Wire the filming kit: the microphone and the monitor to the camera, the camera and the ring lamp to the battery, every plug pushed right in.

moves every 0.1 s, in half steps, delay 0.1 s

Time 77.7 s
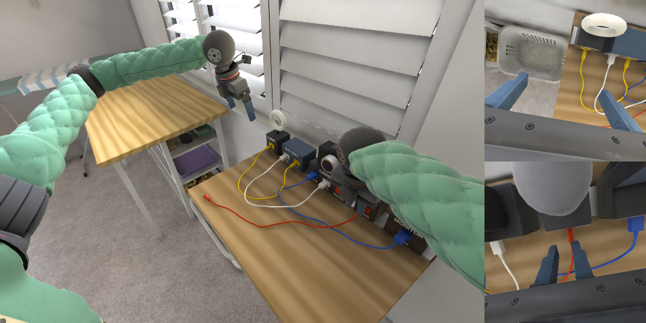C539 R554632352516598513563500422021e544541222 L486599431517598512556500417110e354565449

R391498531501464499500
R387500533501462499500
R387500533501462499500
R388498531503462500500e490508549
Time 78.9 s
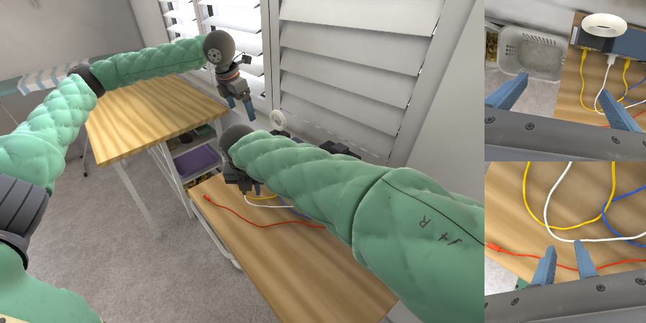C539 R487632372503597525600499490028e536541248 L486599431517598512556500417110e355565449

R387500530501462501500
R395506527503462500500
R408514524504462502503
R430520518504464502500
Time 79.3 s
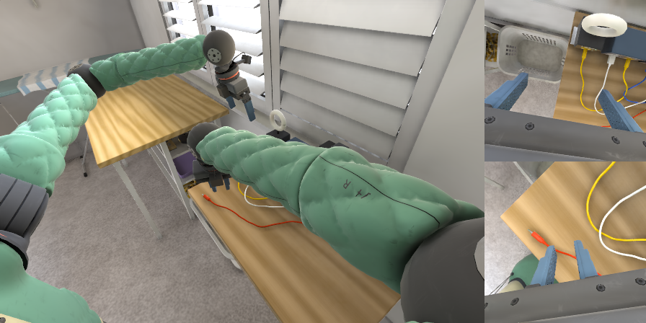C539 R464633378496597526599500517028e531544261 L486599431517598512556500417110e355565449

R453526510501468501500
R473526503500476500500
R484518501501486501500
R493506498503494500500
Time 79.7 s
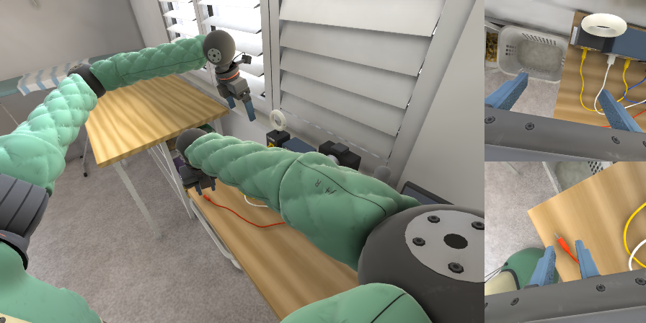C539 R453638381489596525592500539031e529551268 L486599431517598512556500417110e355565449

hold
hold
R499498499500500500500
hold
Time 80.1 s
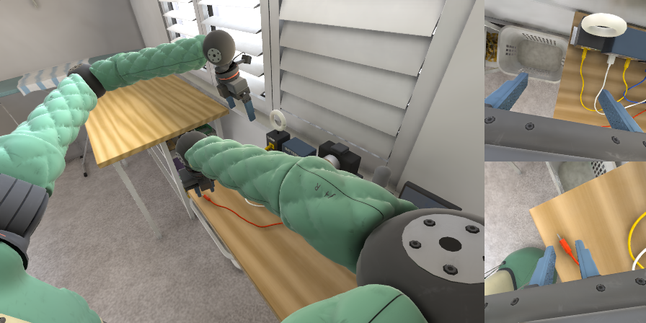C539 R453639382489596526591500541031e529552268 L486599431517598512556500417110e355565449

R497506497
R497514494
R496522493499498499500
R497524494
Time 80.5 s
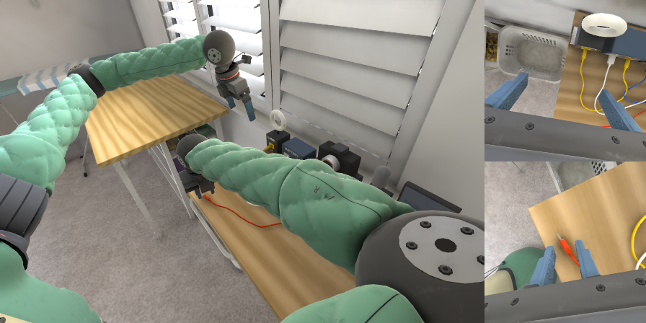C539 R453642381489596525591500542031e529553268 L486599431517598512556500417110e355565449

R497522497
R499516499
hold
hold
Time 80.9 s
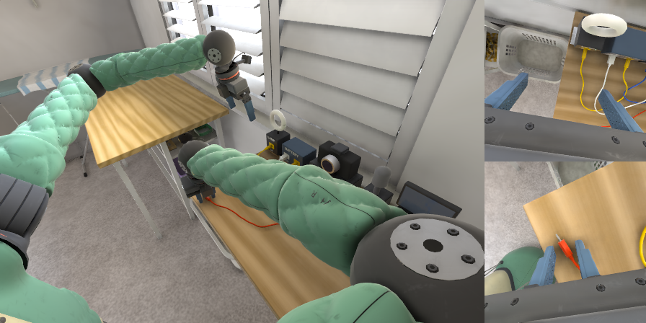C539 R452646381489596525591500542031e529555269 L486599431517598512556500417110e355565449

R497496497500500500468
hold
hold
hold
hold
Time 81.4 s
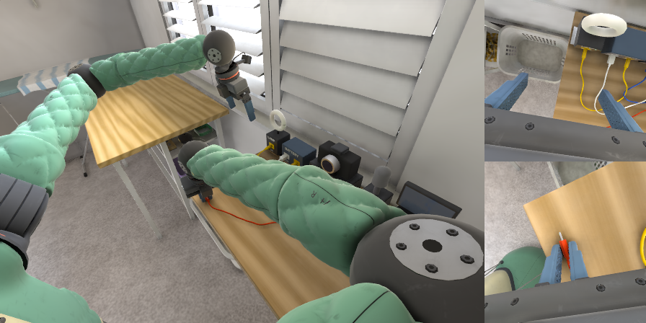C539 R452646381489596524591500542010e529555269 L486599431517598512556500417110e355565449

hold
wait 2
R501490499500504500500e497500506
R504480496500508500500e497492503
R509462495500516500500e500480494
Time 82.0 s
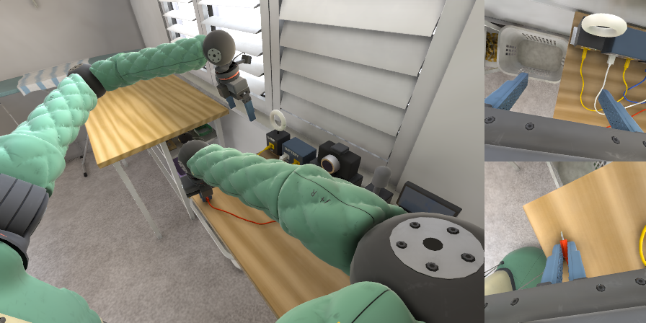C539 R453645381489596525591500541010e529555269 L486599431517598512556500417110e355565449

R517452492500522500500e504474486
R539452489500528500500
R559462485500532500500
R580474481500536500500
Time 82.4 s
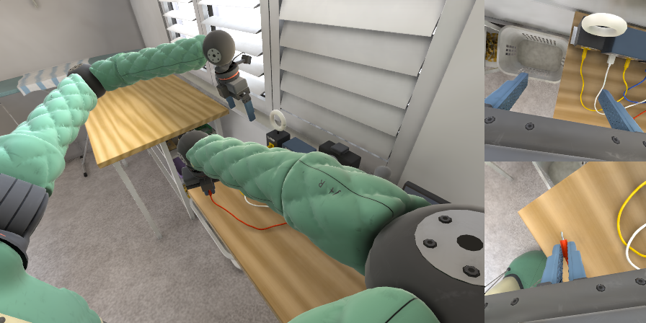C539 R458637380493596526597500525010e530548266 L486599431517598512556500417110e355565449

R595486476500540500500
R603492474500542500500
R600492474500540500500e516490458
R602492475499540499500
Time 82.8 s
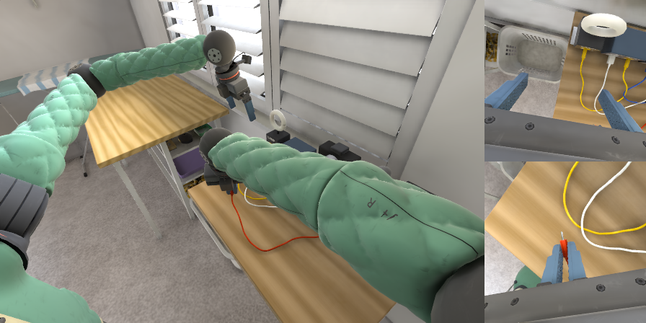C539 R478635375500596527600501497010e534545255 L486599431517598512556500417110e355565449

R599492475500540497500
R600492474501540499500
R603490474500540500500
R600492474500540500500
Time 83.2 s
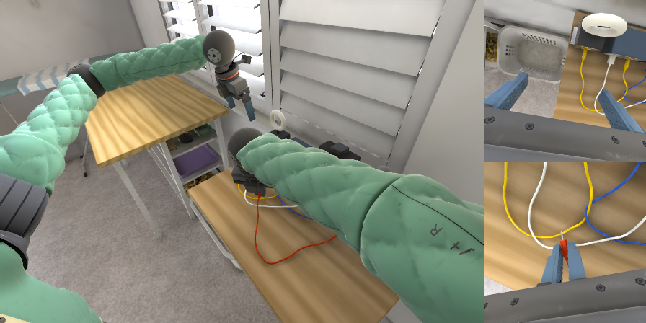C539 R499633371508596526595500469010e538541245 L486599431517598512556500417110e355565449

R600492474499540499500
R602492473499540499500e507498475
R598492474500540500500e505500482
R600492474501540499500
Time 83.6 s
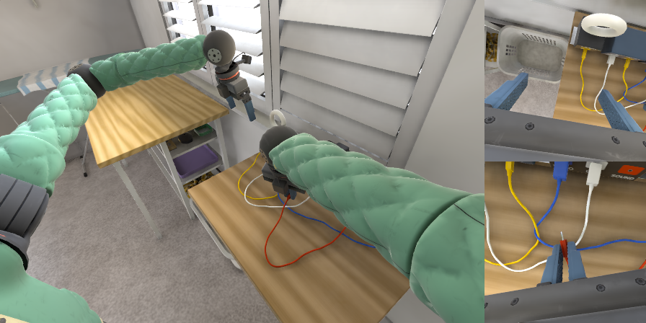C539 R520633366515596522582500443010e540540237 L486599431517598512556500417110e355565449

R595496476500538500500
R582500483500532500500
R564508490499528499500
R543516499500520497500
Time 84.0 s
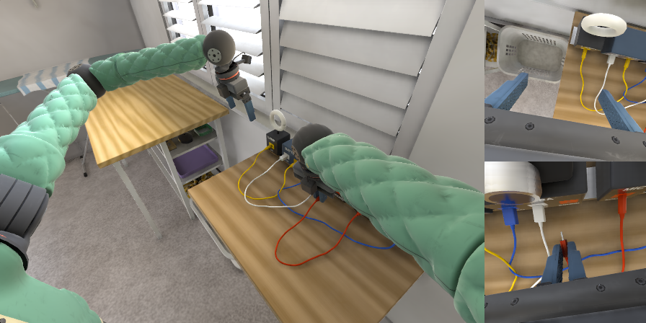C539 R538633362520597517566500425010e541540232 L486599431517598512556500417110e355565449

R528518507501514499500
R517514506500508500500
R508508503500504500500
R503504500
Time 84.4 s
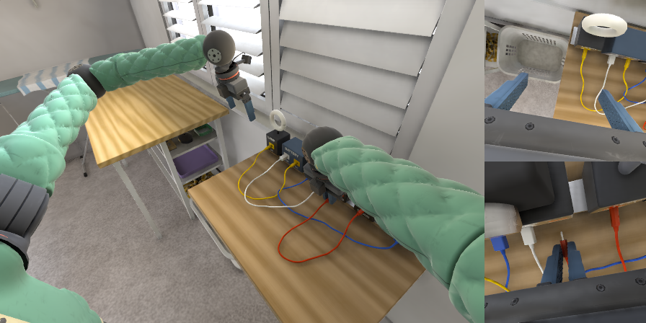C539 R544636363521597515558500419010e541543234 L486599431517598512556500417110e354565449

hold
hold
hold
R501496501
R504496504501502499500
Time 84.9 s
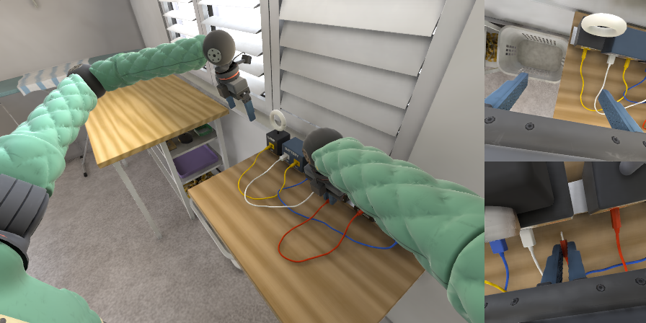C539 R545637363522596515558500419010e541544234 L486599431517598512556500417110e355565449

R507496507
R510496508501500499500
R510496508
R508496503
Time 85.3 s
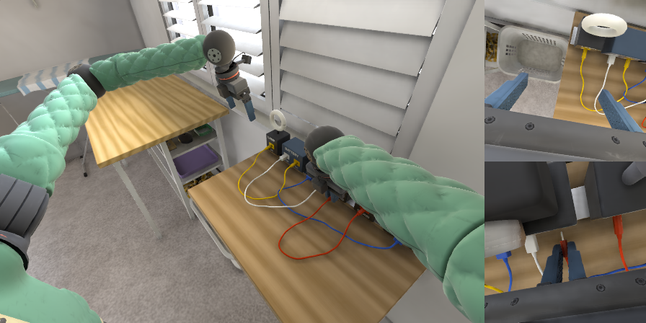C539 R546637365522596516558500418010e541544236 L486599431517598512556500417110e355565449

R508496503
R508496503
R510496505
R511496506
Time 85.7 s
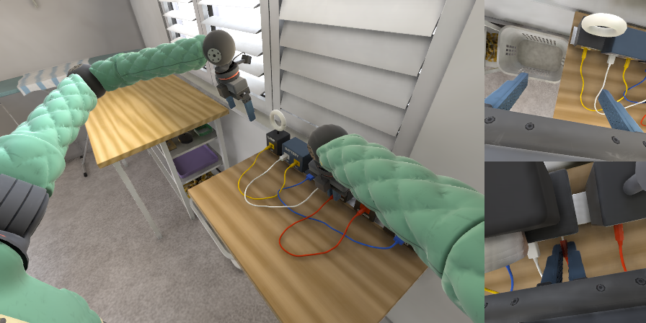C539 R548637367522596516558500418010e541545236 L486599431517598512556500417110e355565449

R512496508
R512496508e495506524
R511496506e496510522
R511496506e498512518
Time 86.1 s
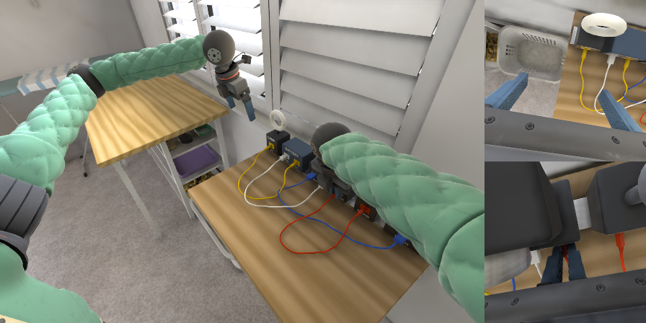C539 R550637368521597515558500418010e541545238 L486599431517598512556500417110e355565449

hold
hold
hold
hold
R503496500
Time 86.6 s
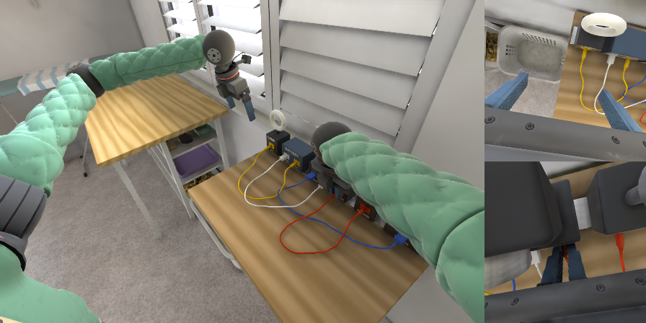C539 R550637368521597515558500418010e541545239 L486599431517598512556500417110e355565449

R496496496
hold
R496496496
R496496496
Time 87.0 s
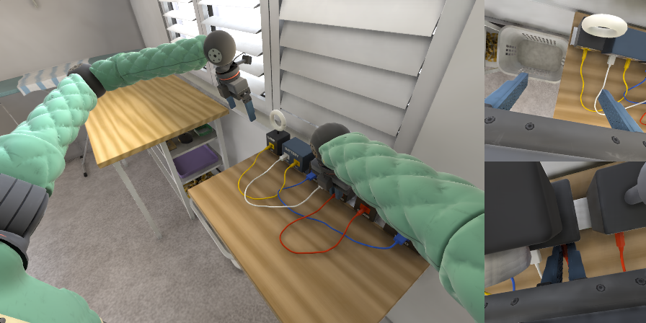C539 R550637368522596516558500418010e541545238 L487600431517598512556500417110e355565449

hold
hold
hold
R499496499
R500496500500500500512
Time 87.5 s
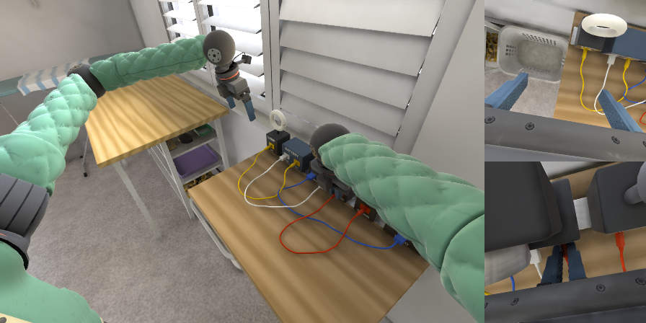C539 R550637368523596516558500418010e541544237 L486599431517598512556500417110e354565449

hold
R501496499
hold
hold
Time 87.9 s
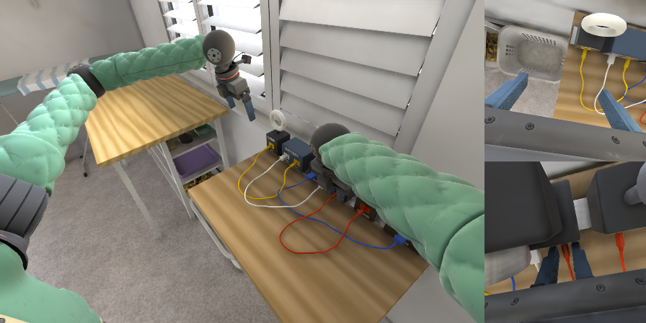C539 R550637368523596516558500418022e541545238 L486599431517598512556500417110e355565449

hold
R499496499500500500478
hold
hold
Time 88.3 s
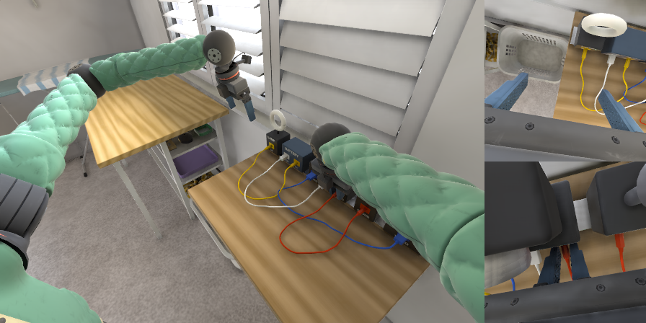C539 R550637368522596516558500418010e541545238 L486599431517598512556500417110e354565449

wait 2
R503496500
R506496503
R511498506
R514498509
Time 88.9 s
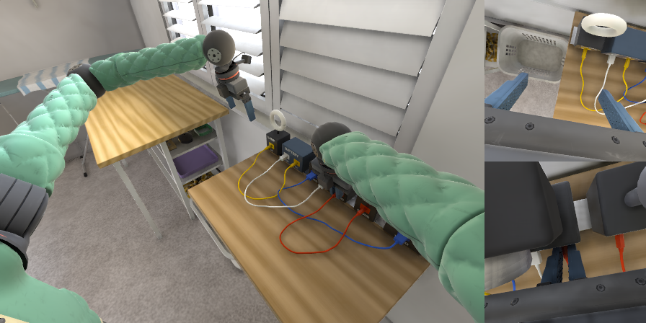C539 R550637368522596515558500418010e541545238 L486599431517598512556500417110e355565449

R515498508
hold
hold
R508498503
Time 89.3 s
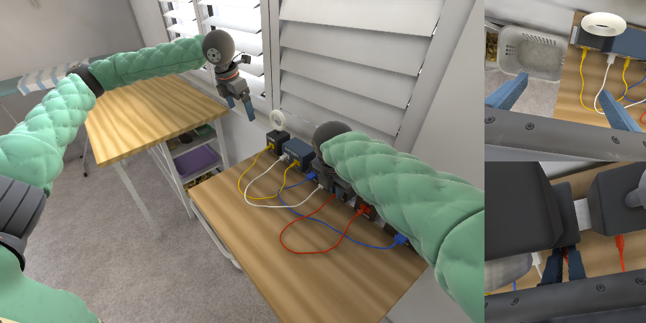C539 R550637368521597514558500418010e541546239 L486599430517598512556500417110e355565449

R503498500504500496512
R501498499
hold
R500498497501500499500
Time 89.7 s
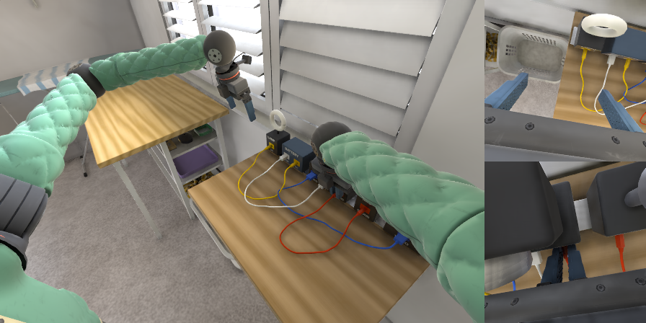C539 R550637368522596515558500418018e541545238 L487600431517598512556500417110e355565449

R497496497
hold
hold
hold
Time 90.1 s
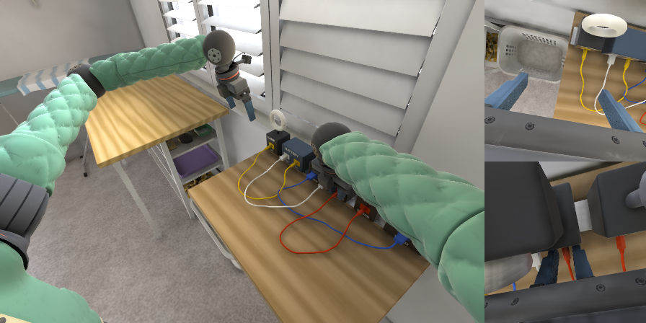C539 R550637368522596516558500418022e541545238 L486599431517598512556500417110e354565449

R497490497
R495482494500500500505
R488468489
R478458482500500500526
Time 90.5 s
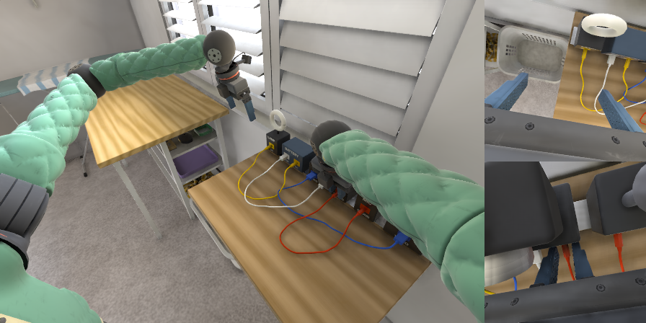C539 R550635368522596516558500418027e541544238 L486599431517598512556500417110e355565449

R463444474
R451436464500500500530
R443432457e493456474
R437434454500500500533e491456475
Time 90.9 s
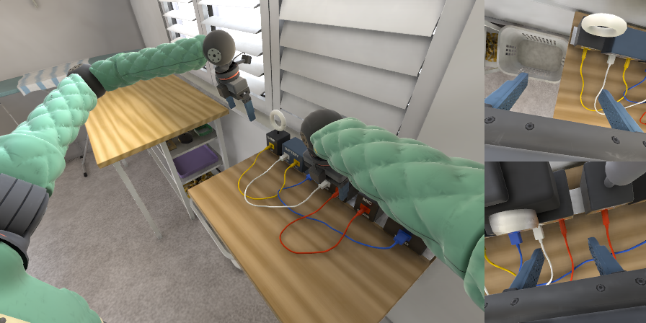C539 R542624362523596516558500418077e540537232 L486599431517598512556500417110e354565449

R437436457e491460475
R443440460500500500512e493466477
R460456471e495480488
R476472479e497492497
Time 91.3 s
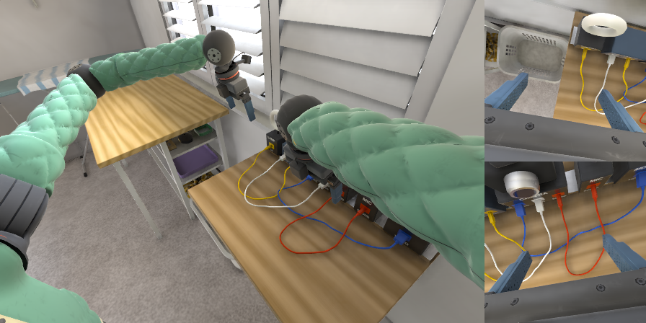C539 R530612354523596516558500418110e538526225 L486599431517598512556500417110e355565449

R488486489e498498504
Re501506510
hold
hold
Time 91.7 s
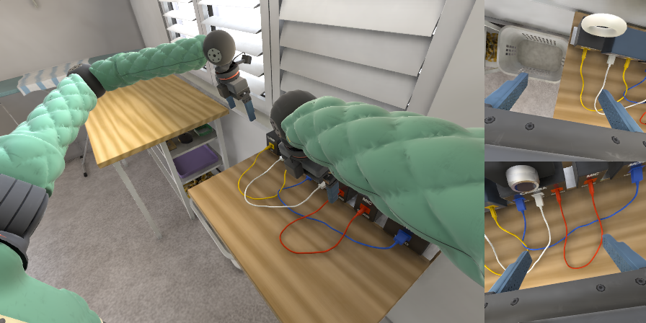C539 R528609353523596516558500418110e537523223 L486599431517598512556500417110e355565449

R497496497
hold
hold
hold
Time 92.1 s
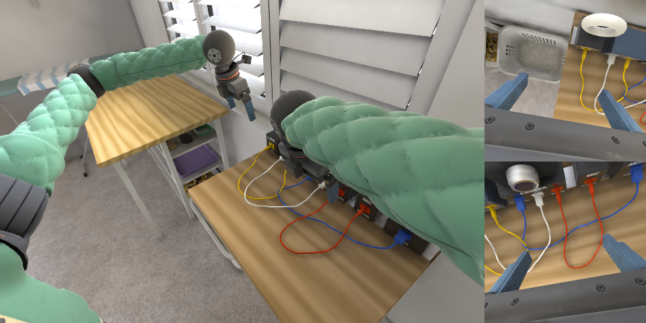C539 R528609352523596516558500418110e538524223 L486599431517598512556500417110e355565449

hold
hold
hold
hold
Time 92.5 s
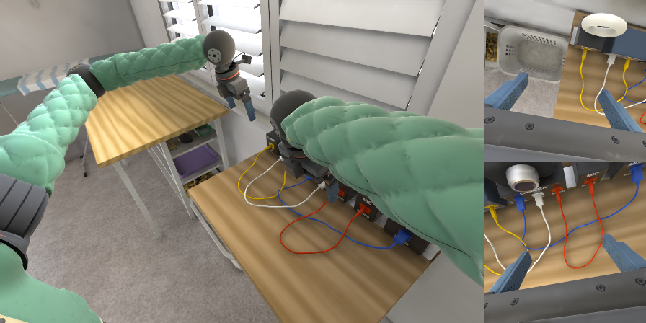C539 R528609352523596516558500418110e538524223 L486599431517598512556500417110e355565449

done
